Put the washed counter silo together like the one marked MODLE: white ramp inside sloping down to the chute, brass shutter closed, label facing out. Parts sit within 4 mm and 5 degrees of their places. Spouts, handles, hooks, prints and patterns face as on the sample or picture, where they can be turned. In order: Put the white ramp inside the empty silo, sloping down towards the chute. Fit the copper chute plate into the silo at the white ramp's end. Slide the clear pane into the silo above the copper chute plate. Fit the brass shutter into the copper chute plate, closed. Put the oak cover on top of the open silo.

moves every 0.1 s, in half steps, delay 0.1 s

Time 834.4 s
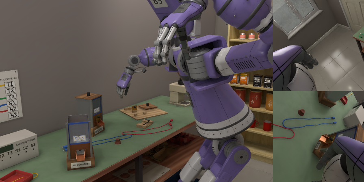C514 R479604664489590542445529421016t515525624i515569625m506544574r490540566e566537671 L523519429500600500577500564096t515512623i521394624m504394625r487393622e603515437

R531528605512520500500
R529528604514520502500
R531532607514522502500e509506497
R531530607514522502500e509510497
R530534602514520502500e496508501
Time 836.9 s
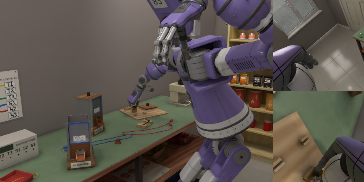C514 R495638716504579561422541452003t515535625i515561625m506543574r490540566e560542672 L523519429500600500577500564096t515512623i521394624m504394625r487393622e603515437

Rt500500499i500496500
Rt500504498i500498499
Rt501509497i501493497m500500498r500500499
Rt502515496i502489496m500500497r500500497
Rt502515495i502487495m500500497
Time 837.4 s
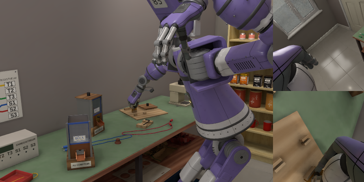C514 R495638716504579561423541452000t515537624i516559625m506544573r490540565e559543672 L523519429500600500577500564096t515512623i521394624m504394625r487393622e603515437

Rm500500497r500500497
R500498500m500500497r500500497
R500494500m500500497e513504496
R500486500m500500497r500500497e512500498
R500476500e519498497
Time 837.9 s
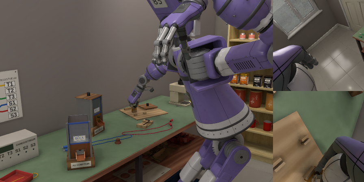C514 R495638716504579561422541452000t515538624i516559625m506544568r490540561e560543672 L523519429500600500577500564096t515512623i521394624m504394625r487393622e603515437

R500468500500500500500m500500497r500501497
R500462500
R500470500m500500497r500501498
R500484500
hold
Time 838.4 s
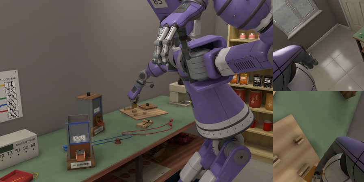C514 R495630716504580560422541452000t515538624i516559625m506544564r490542557e565542671 L523519429500600500577500564096t515512623i521394624m504394625r487393622e603515437

Rm500501498r500501499
hold
R498498488
R494496464500502502500
R490494438500504502500
R488492413e523498496
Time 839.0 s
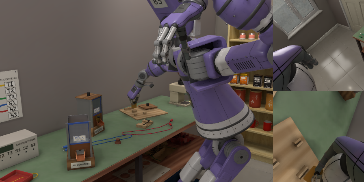C514 R494630713504580560422540452000t515538624i516559625m506545562r490543556e566541671 L523519429500600500577500564096t515512623i521394624m504394625r487393622e603515437

R487492396500504500500e523506494
R484490390500504502500e519512495
R485490386500506502500e511512498
R484488388e501518496
R485490386498504502500e485506504
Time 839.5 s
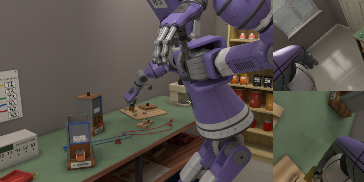C514 R491627687505579561420540455000t515538624i516559625m506545562r490543556e570542670 L523519429500600500577500564096t515512623i521394624m504394625r487393622e602515437

R483488386497504504500e458486511
R485492386500506502500e436472518
R484490388500506502500e418474517
R484490388e403482510
R485490386498504502500e392488504
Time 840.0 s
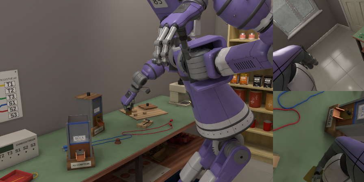C514 R487624658506579560417538459000t515538624i516559625m506545562r490543556e559539672 L523519429500600500577500564096t515512623i521394624m504394625r487393622e603515437

R485490386498506502500
R485492386498506502500
R483490386
R484490388498504500500
R485490386498506500500
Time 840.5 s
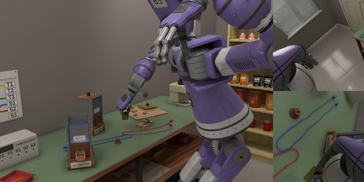C514 R482622628507580559415536461000t515538624i516559625m506545562r490543556e528539670 L523519429500600500577500564096t515512623i521394624m504394625r487393622e603515437

R485490386500506502500
R485490386500504502500t501513496i503486495r500501500
R485490386500504502500
R485490384500504502500e392512391
R483488386500504502500e406508385
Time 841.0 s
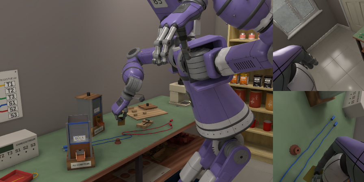C514 R478619599509581558413535465000t515538624i517559625m506545562r490543556e496546651 L523519429500600500577500564096t515512623i521394624m504394625r487393622e603515437

R482488390500504502500e427510389
R485490386498504502500e442516387
R485490384498504502500e452516385
R486490388500504502500e464516387
R484488388500504502500e471496384
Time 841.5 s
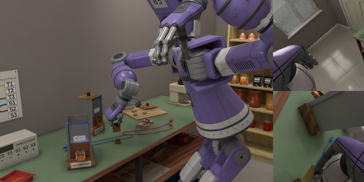C514 R474617569510581558411533468000t514538624i517559625m506545562r490544556e477549621 L523519429500600500577500564096t515512623i521394624m504394625r487393622e602515437

R484490388500504502500e477482383
R482490388498504502500e488486389
R480490389498504502500t503513495i501486495e499498394
R472488388498504502500e505500395
R465490395500504502500e512504403
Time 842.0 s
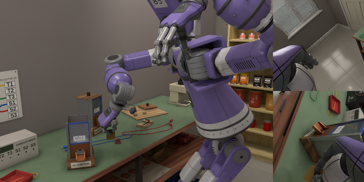C514 R469614540511581557410532472000t514538624i517559625m506545562r490544556e472547591 L523519429500600500577500564096t515512623i521394624m504394625r487393622e603515437

R449488402499504504500e520520416
R431490417497504504500e522522427
R412496443497504504500e519514444
R397498471499504504500e517512460
R407504501e509512483
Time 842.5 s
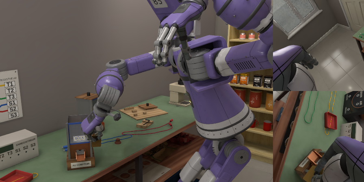C514 R455612517513582556408531476000t515538624i516559625m506545562r490544556e477550570 L523519429500600500577500564096t515512623i521394624m504394625r487393622e603515437

R425516526500502502500
R451522538
R473522540
R489514527
hold
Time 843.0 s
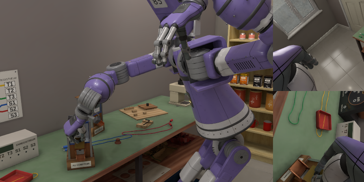C514 R439615521514582556407530478000t515538624i516559625m506545562r490544556e477553571 L523519429500600500577500564096t515512623i521394624m504394625r487393622e603515437

R497502504500500502500
R500500500
hold
hold
R500498498502504500500
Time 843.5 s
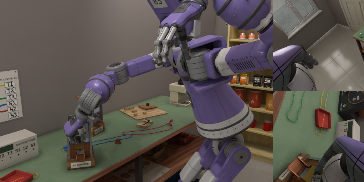C514 R438616523513582556407529478000t515538624i516559625m506545562r490544556e477554572 L523519429500600500577500564096t515512623i521394624m504394625r487393622e603515437

R503496494508510503500
R503496496508510503500
R502502500506506503500
R499508506
R500510502
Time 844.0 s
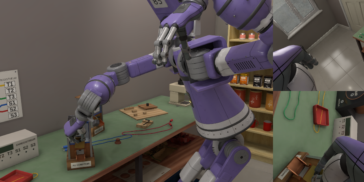C514 R438616523514580559405528484000t515538624i516559625m506545562r490544556e478554569 L523519428500600500577500564096t515512623i521394624m504394625r487393622e603515437

R502508502t504513496
R506506501
hold
R502504500500500498500
R498506500501500496500
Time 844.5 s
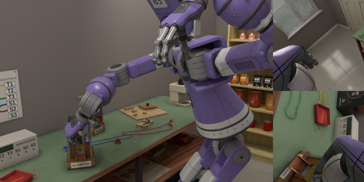C514 R439618523514580559405528484000t516537624i516559625m506545562r490544556e478555569 L523519429500600500577500564096t515512623i521394624m504394625r487393622e603515437

R496510499501500492500
R494508499501500492500
R498506498501500494500
hold
R500500500
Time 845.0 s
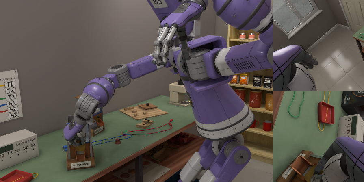C514 R439619523519578559407534485000t516537624i516559625m506545562r490544556e479556567 L523519429500600500577500564096t515512623i521394624m504394625r487393622e603515437

Rt501514495i501487496
hold
hold
R494508499500498488500
R490516500500496478500
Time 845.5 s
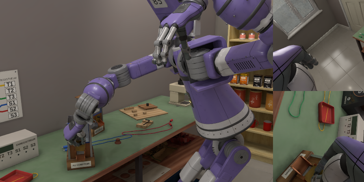C514 R438620523519578559407534484000t515537624i516559625m506545562r490544556e479556567 L523519429500600500577500564096t515512623i521394624m504394625r487393622e603515437

R492518499500498478500
R496516499500500488500
R498514500501500496500
R498512500
hold
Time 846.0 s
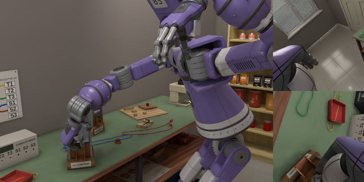C514 R437624523528575560413546483000t515537624i516559625m506545562r490544556e482557561 L523519429500600500577500564096t515512623i521394624m504394625r487393622e603515437

hold
hold
R500500502t501507498i501493498
Rt500499500i500499500
Ri500501500
R500500500t500499500i500502500
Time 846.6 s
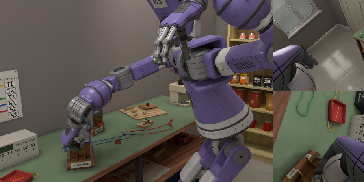C514 R437624523528575560413546483001t515536625i516559626m506545562r490543556e482557561 L523519429500600500577500564096t515512623i521394624m504394625r487393622e603515437

Rt500499500i500502500
Rt500498500i499503500
Rt500491500i499508500m500499504r500498503
Rt500486500i499513500r500498504
Rt500484500i500513500m500499508r500497509
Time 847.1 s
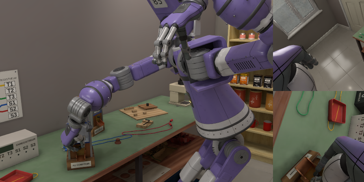C514 R437624523528575560413546483007t515532625i515564626m507545563r490543556e483557561 L523519429500600500577500564096t515512623i521394624m504394625r487393622e603515437

Ri500510500m500500504r500499508
Ri500509500m500500506r500499507
Ri500502500m500500505r500500507
Rr500501507
Ri500499500r500502506
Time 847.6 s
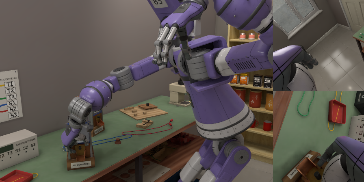C514 R438624522527575560413545483029t515517625i515578625m507544572r490538566e483557560 L524519428500600500577500564096t515512623i521394624m504394625r487393622e603515437

Ri500499500r500502505
hold
R494494499
R490478484
R491456466498504500500r500501500
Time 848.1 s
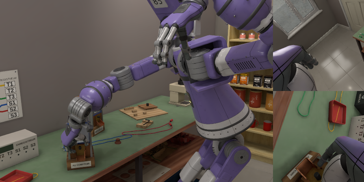C514 R437624522527575560413546483029t515516625i515577625m507544574r490540572e483557560 L523519428500600500577500564096t515512623i521394624m504394625r487393622e603515437

R503434456498506500500r500500496
R523420461498512502500r500500494e499454484
R545414483495520503500e468456535
R546432502495520503500
R527466507498512502500r500500499
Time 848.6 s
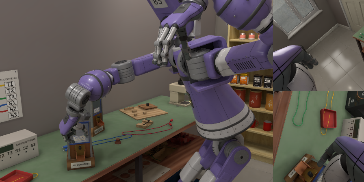C514 R441607514531577556411544490029t515516625i515577625m507544574r490540567e483548555 L523519428500600500577500564096t515512623i521394624m504394625r487393622e602515437

R510492502
hold
R500500500
R515482505498506500500
R543448511495518503500e477468539
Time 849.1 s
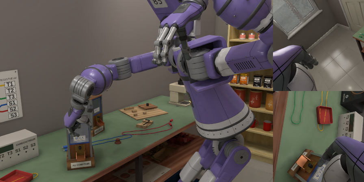C514 R444603514534577554410543494029t515516625i515577625m507544574r490540566e481546559 L523519428500600500577500564096t515512623i521394624m504394625r487393622e603515437

R562428527493528505500e465442561
R571428548493534507500e465428575
R567446570495536507500e469442586
R558464589497536508500e476468597
R548484601497536506500e481496602
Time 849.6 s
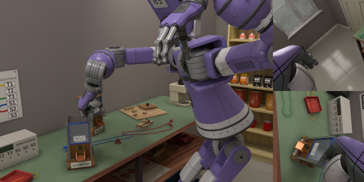C514 R459588523540582540408538512029t515516625i515577625m507544574r490540566e473533575 L523519429500600500577500564096t515512623i521394624m504394625r487393622e603515437

R540494610497534506500e489504614
R534506611497532506500e498508611
R530512610499530508500e504508608
R528518614499530508500e512510609
R526518612499528506500e521510607
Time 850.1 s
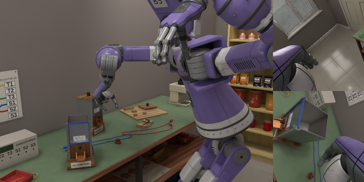C514 R470588549543587525413532537029t515516625i515577625m507544574r490540566e471534603 L523519429500600500577500564096t515512623i521394624m504394625r487393622e603515437

R526516612499528506500e530510610
R526518614499528506500e540510610
R526518614499528508500e550508612
R526518612499528508500e561506609
R526518610499528508500
